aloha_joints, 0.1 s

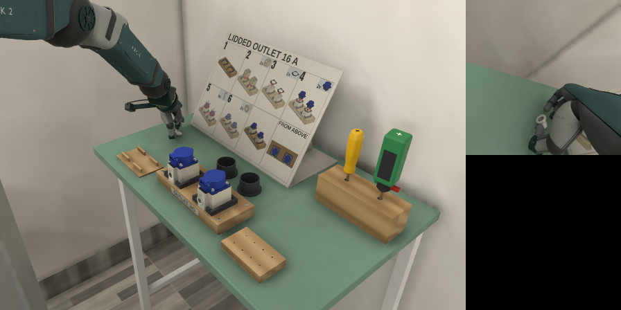R joints 44 98 37 7 -15, 588 -494 7, -8 -13 -99, 85 -53 0, 18, tips 17 24 106, 17 70 108, 6 43 74. Torso joints 838. Base. Camera -430 -175 608, 76 -37 -54, -44 -90 1
[0.761, 1.705, 0.651, 0.123, -0.256, 0.19, 0.017, 0.024, 0.106, 0.017, 0.070, 0.108, 0.006, 0.043, 0.074, 0.838, 0.000, 0.000, 0.000]

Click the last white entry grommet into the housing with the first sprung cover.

[0.760, 1.705, 0.650, 0.123, -0.256, 0.14, 0.018, 0.029, 0.106, 0.018, 0.065, 0.108, 0.006, 0.043, 0.073, 0.838, 0.000, 0.000, 0.001]
